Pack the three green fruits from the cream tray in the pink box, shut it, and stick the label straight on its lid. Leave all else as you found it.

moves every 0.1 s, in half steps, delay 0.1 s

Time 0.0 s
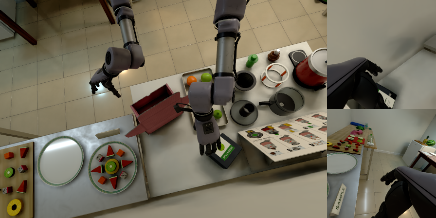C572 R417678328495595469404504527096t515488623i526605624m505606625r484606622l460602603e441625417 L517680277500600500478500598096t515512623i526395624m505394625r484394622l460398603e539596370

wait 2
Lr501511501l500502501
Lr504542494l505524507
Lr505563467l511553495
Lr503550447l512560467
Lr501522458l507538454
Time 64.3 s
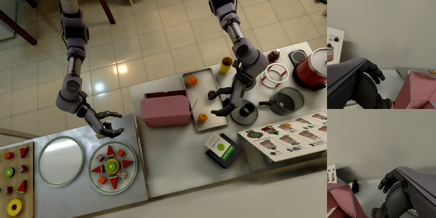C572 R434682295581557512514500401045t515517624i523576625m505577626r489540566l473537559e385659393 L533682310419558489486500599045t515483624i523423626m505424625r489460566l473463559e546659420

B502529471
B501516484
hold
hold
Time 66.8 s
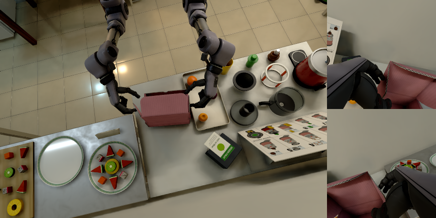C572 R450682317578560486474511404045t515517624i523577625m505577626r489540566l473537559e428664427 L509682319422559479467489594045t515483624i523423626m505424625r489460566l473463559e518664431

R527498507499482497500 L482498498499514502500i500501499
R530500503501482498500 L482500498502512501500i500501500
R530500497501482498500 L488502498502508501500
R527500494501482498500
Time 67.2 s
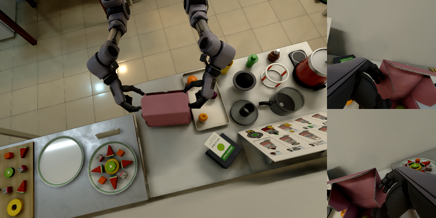C572 R456682319580559495485511402045t515517624i523578625m505577626r489540566l473537559e430664426 L506682320420559487475489596045t515483624i523423625m505424625r489460566l473463559e519664428

R525502489501482498500i500498501
R523504488501484498500
R515500492499490497500
hold
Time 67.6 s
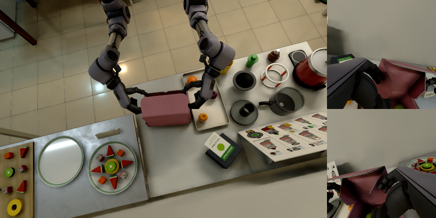C572 R461682317581558505497512401044t515517624i523575626m505577626r489540566l473537559e430664420 L505682319420558488477488597045t515483624i523424625m505424625r489460566l473463559e519664428

Ri500501500 L499500502
Ri500502499 Li500500501
hold
hold
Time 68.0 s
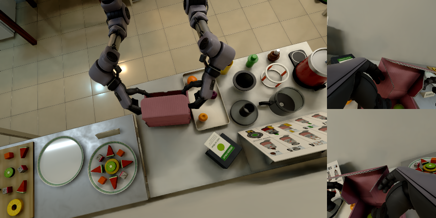C572 R462682317581558506499511401044t515517624i523575626m505577626r489540566l473537559e430664419 L505682320420558488477488597045t515483624i523423625m505424625r489460566l473463559e519664428

Ri500502500
R497500501 L500500500
R484500505501510503500 L511500499500496500500
R464500507499516502500 L524500497498494499500
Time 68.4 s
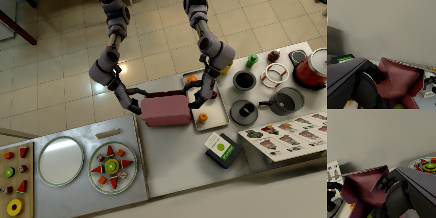C572 R462682317581558506499511401044t515517624i523576625m505577626r489540566l473537559e429664419 L505682320420558488477488597045t515483624i523423626m505424625r489460566l473463559e519664428

R440502497496500499500 L544504493496504499500i500500499
R421504477492480498500 L559504485491520501500
R410498454486478498500 L578500475487528502500
R413496445484486499500 L589496470483526501500
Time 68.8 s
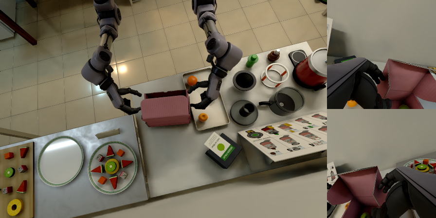C572 R451682316581558505500509400045t515517624i523577625m505577626r489540566l473537559e414665419 L513683318419558489481491598045t515483624i523424625m505424625r489460566l473463559e532665427

R439500436482492498500i500499500 L576496453482516498500
R469500425482498498500 L543498432482506498500
R498500428484500499500 L510500430484500499500
R513502447487502500500 L492502447487500500500
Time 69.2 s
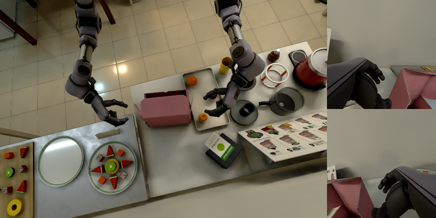C572 R438682303582557504507496400045t515517624i523577625m505577626r489540566l473537559e397661407 L527682309418557493494503600045t515483624i523424625m505424625r489460566l473463559e553661418

R514504477 L489504475
L496502492
hold
R500500500
